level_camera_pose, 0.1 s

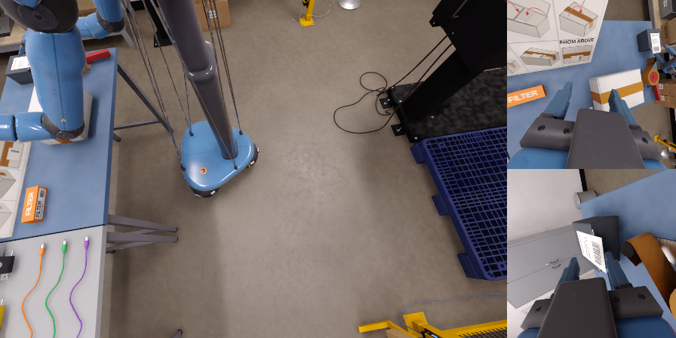R -1103 741 848, -86 49 -13, 49 87 8, 50. L -939 553 327, -41 84 36, 23 -28 93, 70. Base. Camera 1692, -3 94 33, 100 4 0
R224685462414549487549587508050 L265638332459584536523472593070 B500500500

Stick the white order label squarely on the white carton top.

R223686462
